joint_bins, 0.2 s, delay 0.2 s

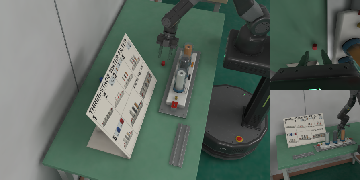R joints -21 47 95 37 34 -94, 495 188 56, 4 38 -93, -100 10 0, 42. Torso joints 509. Base. Camera 304 1333 1248, 19 -58 -79, -96 -29 -1

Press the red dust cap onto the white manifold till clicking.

128 134 126 132 125 123 98 128 128 128 128
